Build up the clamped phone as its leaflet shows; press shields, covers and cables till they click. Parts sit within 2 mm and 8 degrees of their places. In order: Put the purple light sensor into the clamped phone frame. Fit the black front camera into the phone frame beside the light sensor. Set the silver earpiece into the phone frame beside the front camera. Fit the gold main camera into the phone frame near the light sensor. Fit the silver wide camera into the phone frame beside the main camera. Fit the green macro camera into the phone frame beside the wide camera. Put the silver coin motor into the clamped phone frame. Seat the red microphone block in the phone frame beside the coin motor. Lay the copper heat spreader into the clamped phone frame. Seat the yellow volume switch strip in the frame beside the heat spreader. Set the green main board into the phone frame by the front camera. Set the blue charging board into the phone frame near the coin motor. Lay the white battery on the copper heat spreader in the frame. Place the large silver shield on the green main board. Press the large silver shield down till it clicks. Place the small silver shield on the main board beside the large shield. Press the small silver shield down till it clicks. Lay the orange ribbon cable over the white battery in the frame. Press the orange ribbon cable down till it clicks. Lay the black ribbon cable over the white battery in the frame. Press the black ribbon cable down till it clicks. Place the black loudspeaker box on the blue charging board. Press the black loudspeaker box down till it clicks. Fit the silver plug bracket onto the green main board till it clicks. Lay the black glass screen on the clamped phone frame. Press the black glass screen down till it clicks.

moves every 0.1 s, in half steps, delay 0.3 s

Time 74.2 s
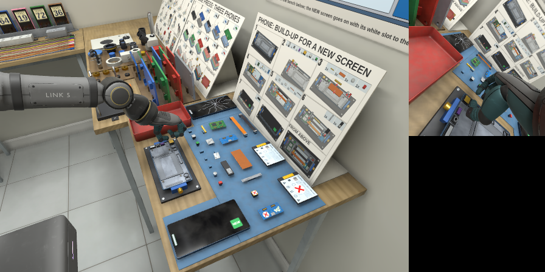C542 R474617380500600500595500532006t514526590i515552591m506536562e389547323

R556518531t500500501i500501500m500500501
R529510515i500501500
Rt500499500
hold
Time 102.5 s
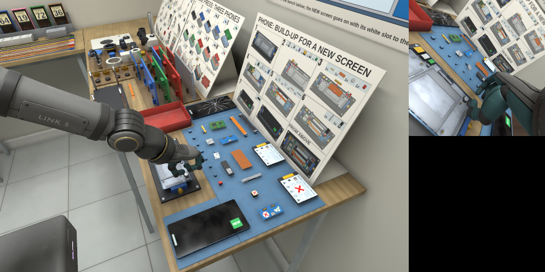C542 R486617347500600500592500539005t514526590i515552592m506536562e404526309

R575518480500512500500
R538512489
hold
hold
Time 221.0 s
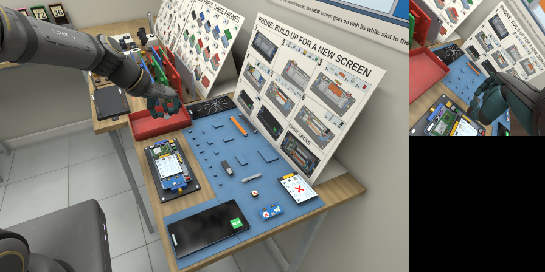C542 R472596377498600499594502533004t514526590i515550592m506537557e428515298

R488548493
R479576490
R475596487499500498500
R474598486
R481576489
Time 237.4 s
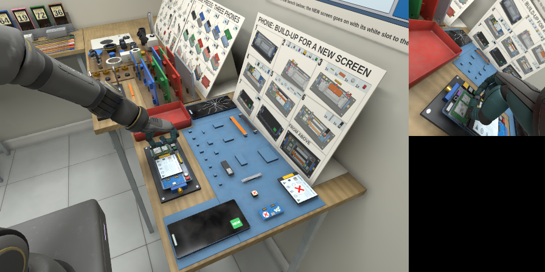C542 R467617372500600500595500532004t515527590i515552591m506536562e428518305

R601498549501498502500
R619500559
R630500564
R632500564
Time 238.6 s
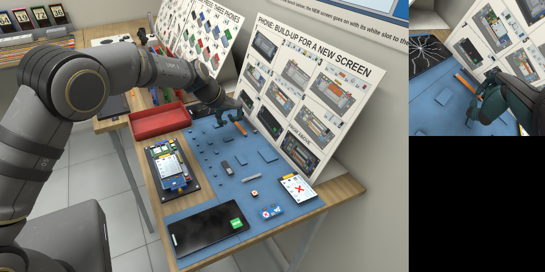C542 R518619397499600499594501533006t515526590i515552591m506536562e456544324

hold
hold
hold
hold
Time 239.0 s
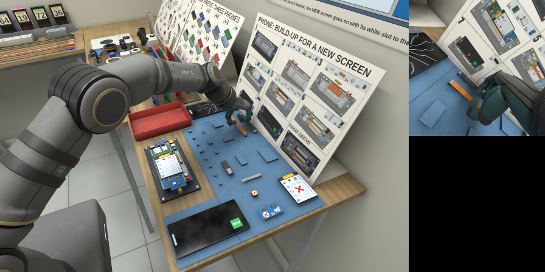C542 R521621398500600500594500533006t515526590i515552591m506536562e457547325

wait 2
R501502502
R502506506
R501514509500498500500
R502518511
R502518506
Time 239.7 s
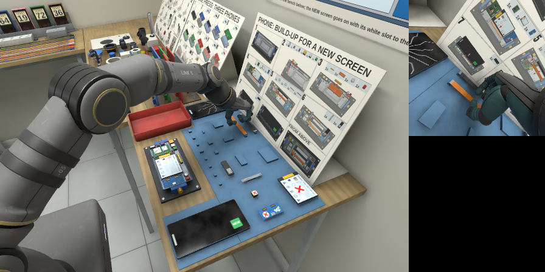C542 R521622399500600500594500533006t515526590i515552591m506536562e457548326

R502512503
R502504499
hold
hold
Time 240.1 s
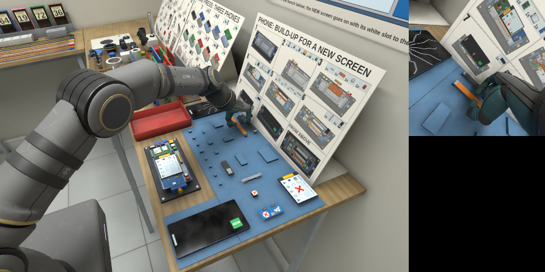C542 R521625400500600500594500534006t515526590i515552591m506536562e458551327

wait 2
Rt500505500i500495500
Rt500503499i500498499
Rt500502500i500499500
Rt500499500i500499500
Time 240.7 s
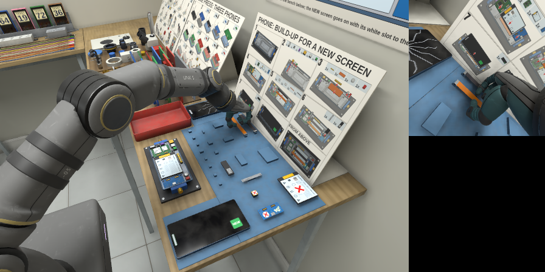C542 R522625400500600500594500534005t515527590i515552591m506536562e458551327

Rt500501499i500497499m500500499
Rt500502500i500498500m499500500
Rt500501500
Rt500502499i500498499m500500498
Rt500503499i500497499m500500497
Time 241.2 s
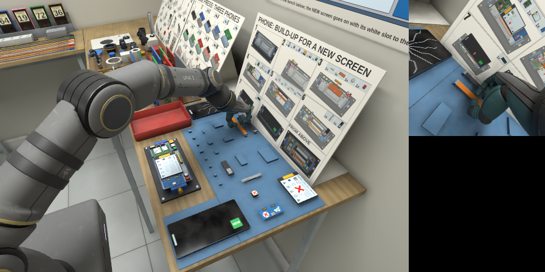C542 R521625400500600500594500534001t515529590i515549591m505536562e458551327

hold
R502494499m500500497
R502486499
R498472497m500500498
R493458493m500501498
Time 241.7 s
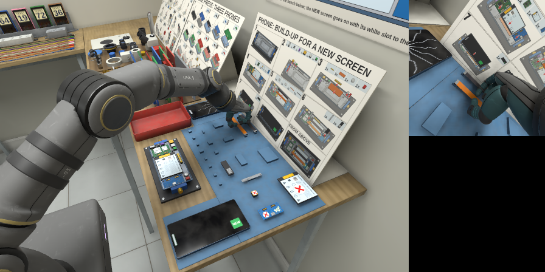C542 R521625400500600500594500534001t514529590i515549592m505536559e458551327

R477456479
R456468462
R430484440
R411494425
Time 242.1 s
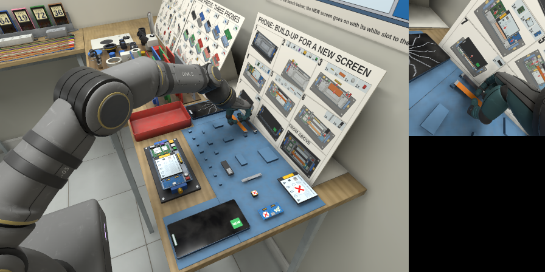C542 R521620400500600500594500534001t514529590i515549592m505537556e456546325

R400498412
R395500408
R392500408
R392500408
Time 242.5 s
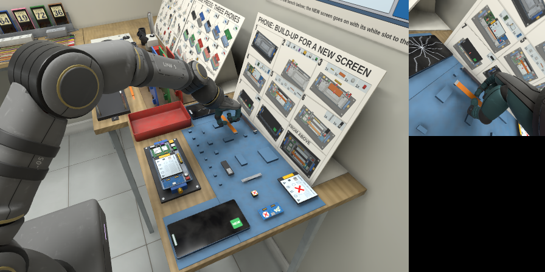C542 R506617388500600500594500534001t514529590i515549592m505537556e446531319

R394500409
R394500409
R400500415
R408500421
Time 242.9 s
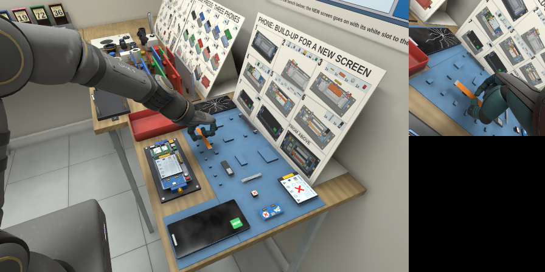C542 R487617372500600501594500534001t514529590i515549592m505537556e433520308

R431500438498502501500
R455500460
R480500480
R493500493
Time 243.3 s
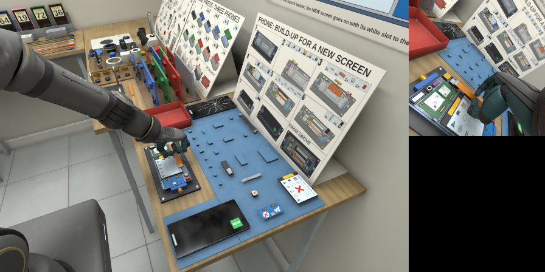C542 R472617360500600500594500534001t514529590i515549592m505537556e427514296

hold
hold
hold
hold
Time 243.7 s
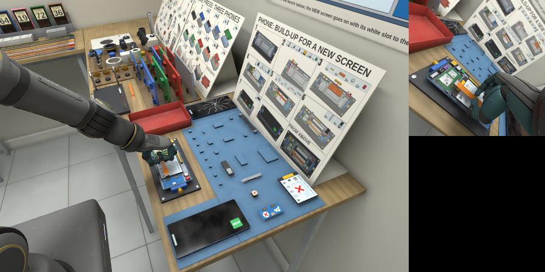C542 R468617356500600500594500533001t514529590i515549592m505537556e426514293

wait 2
R502504499
R502510499498502501500
R502516499
R503516501
R503514501500502500500
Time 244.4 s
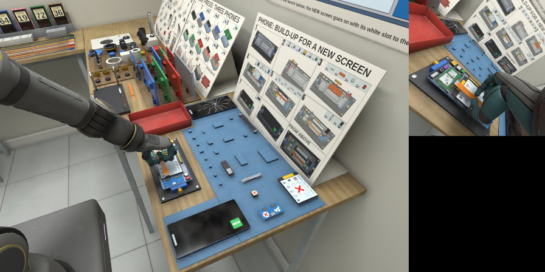C542 R468618356500600499594500533001t514529590i515549592m505537556e426514294

hold
R502504499
hold
hold
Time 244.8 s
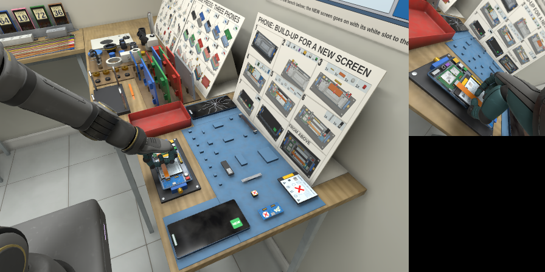C542 R468621356499600499595501532001t514529590i515549592m505537556e427515297

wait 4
Rt500502499i500498499
Rt500500501i500499500
Rt500499500i500501500
Rt500498500i500502500
Rt500497500i500503500
Ri499503500
Rt500499500
Ri499502500
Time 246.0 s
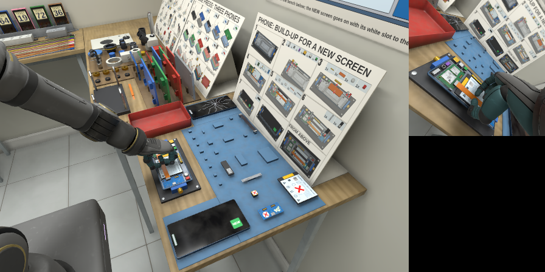C542 R468621356499600499595501532003t514528590i515550591m505537556e427515297

R500498500
R502496499
R502488496
R505480492m500499503
R503476491m500500504
R505480492502500499500m500500505
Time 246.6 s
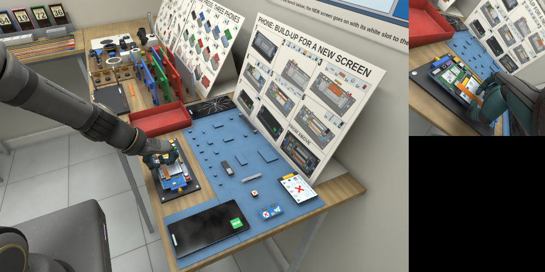C542 R468620356499600499595501532006t514526590i515553591m505537556e427515296

R504486495m500500502
Rm500500502
Rm500500502
hold
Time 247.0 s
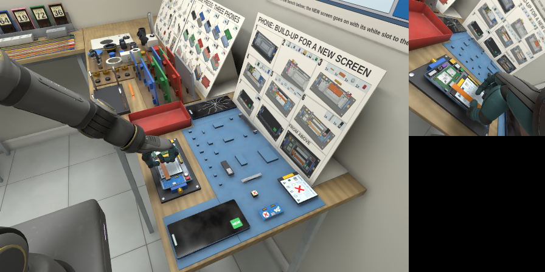C542 R468617355500600500595500532006t514526590i515553592m505537560e426514293

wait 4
Rt501504500i501495500
R502500499
Ri501495500
Rt500503500i500495500
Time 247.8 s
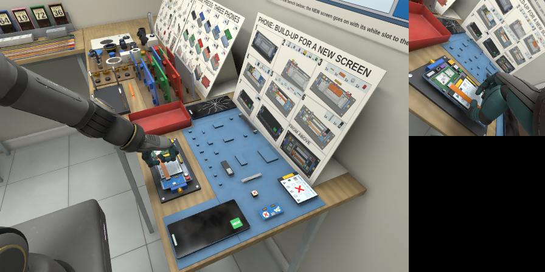C542 R468617355500600500595500532003t514528590i515551592m505537562e426514292

Ri500495500
R502500499t500503500i501495500
Rt500503500
Rt500504500
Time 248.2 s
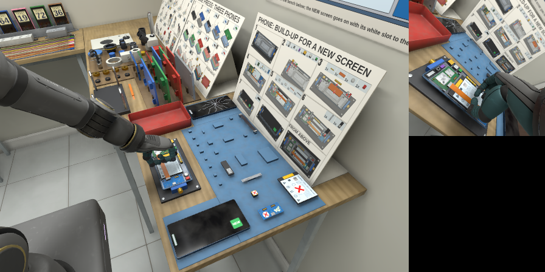C542 R468617355500600500595500532000t515531591i516546592m505537562e426514292

R500502500t500504500
R500504500t500501498i500497498
R499508503t500502498i500496498m500500498
R499512503m500500497
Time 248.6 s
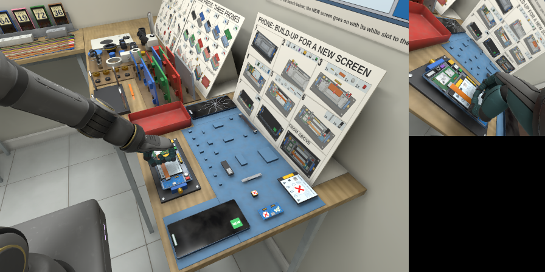C542 R468617355500600500595500532000t515534591i517544592m505537562e426514292

R499514503
R499512503m500500497
R499508503
hold
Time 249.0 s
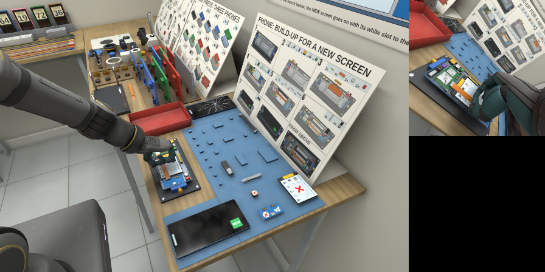C542 R468619356500600500595500532000t514533590i516542592m505537560e426514295

R502506499
R502508499
R502514499
R502518499
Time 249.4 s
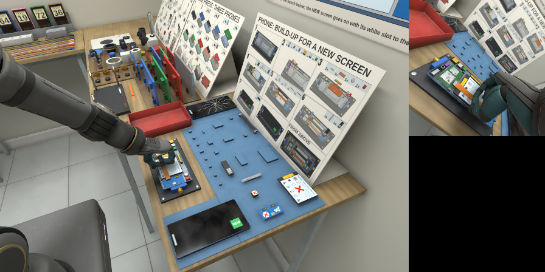C542 R468620356500600500595500532000t514533590i516542592m505537558e426514296

R500522500t501505498i501496498
R500524500t502510495i502491495m500500499
R500526500t503515492i503487492m500500498
Rm500500497
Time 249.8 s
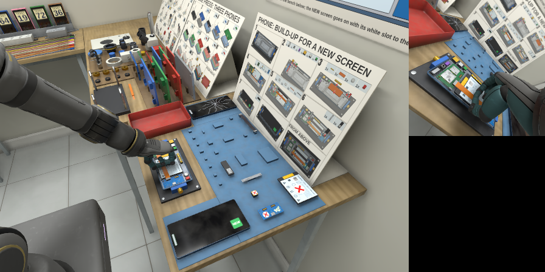C542 R468621356500600500595499532000t514533589i516542590m505537558e427515297

hold
Rm500500498
Rm500501498
hold
hold
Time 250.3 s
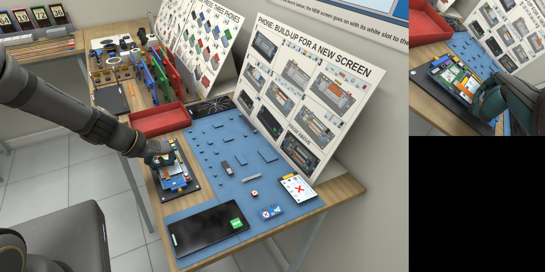C542 R468621356500600501595499532000t515533588i516542589m505537554e427515298

R500510500t502513494i502489494
R500496500t501506498i501497498m500498503
R500492500t500497501i499507502m500499507
R500488500t500493502i498510502m500498507
R502482496i498509502m500500505
R505478492t500495501m500500504
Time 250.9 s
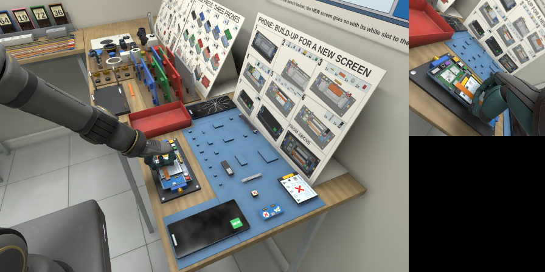C542 R468621356500600500595500532000t515534589i517542590m505537555e427515296

R505480492m500500502
R505484492m500501501
hold
hold
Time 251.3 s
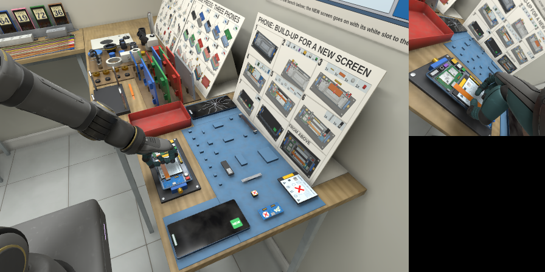C542 R468618355500600500595500532004t515527591i515552592m505536562e426514293

hold
hold
hold
hold
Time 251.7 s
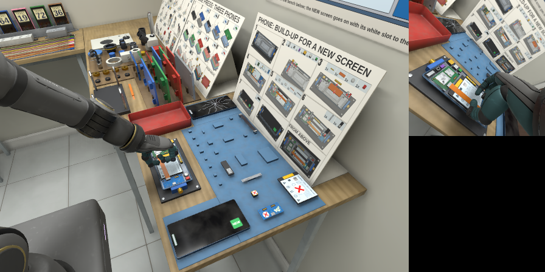C542 R468617355500600500595500532005t515527590i515552592m505537562e426514292

hold
R502494499t499495501i499505500
R506490501t499489500i499511499
R517484508t499485501i498516500
R535484518499498503500t499485504i498518505
R565488534t499484509i499518511
R591494548499496506500t500484512i500514513
R613498560t500487509
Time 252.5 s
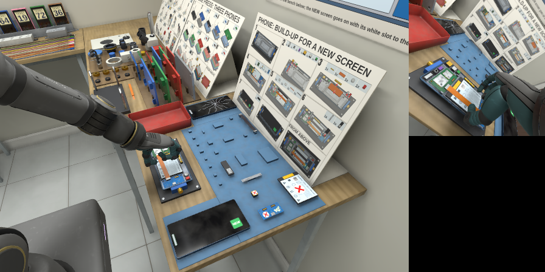C542 R471615356500600500595500532026t513513592i513567593m505537562e427513292

R623498565499496506500i500504503
R627498568498496504500
R629500567499494506500t500499501
R627500568
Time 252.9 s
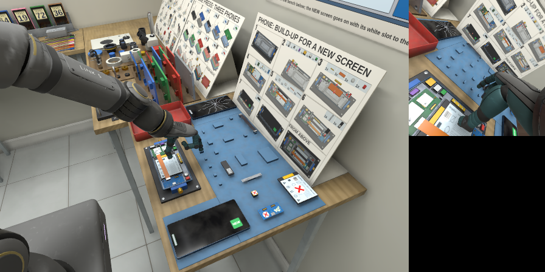C542 R488614365497600498594504534051t513496604i513582606m505537562e433517302

R625500564500496504500
R613506560500496504500
R595512551
R565516534501496502500
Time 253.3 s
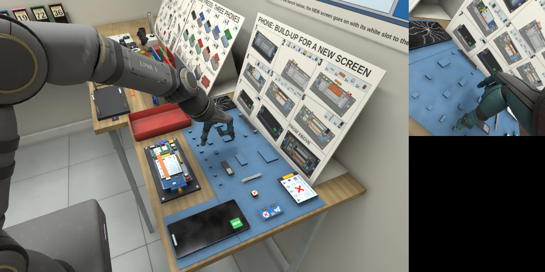C542 R510614377494600497593507536052t513495605i512584605m505537562e447527312

R537514521
R517510508
hold
hold
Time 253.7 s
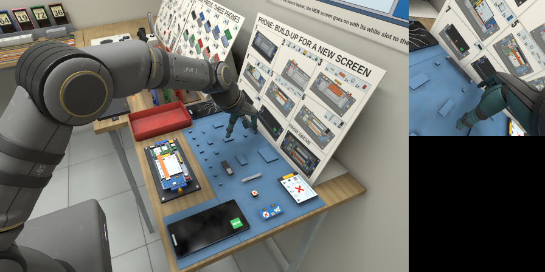C542 R523617384492600496592509538052t513495605i512584605m505537562e457538317

hold
hold
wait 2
R500504500
R499508503
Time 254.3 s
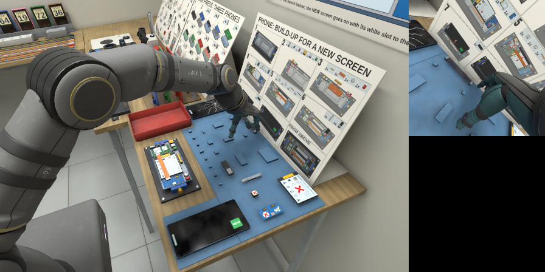C542 R524617385492600497592508538052t513495605i512584605m505537562e458538318

R502516506
R503520508
R501518509
R498510508
R496502512
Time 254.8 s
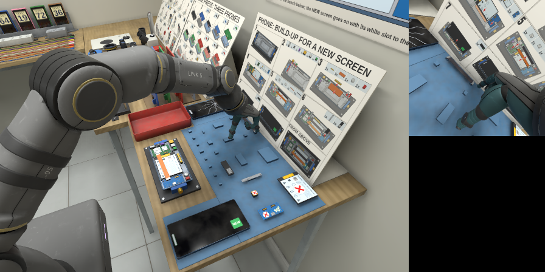C542 R524620386492600497592509538052t513495605i512584605m505537562e458540319

R494500513
R494498516
R495498515
R500498519
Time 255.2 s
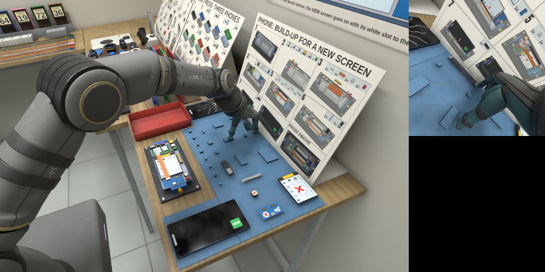C542 R523621388492600497592509538052t513495605i512584605m505537562e458542320

R505498526
R506500532
R505500530
R503504519
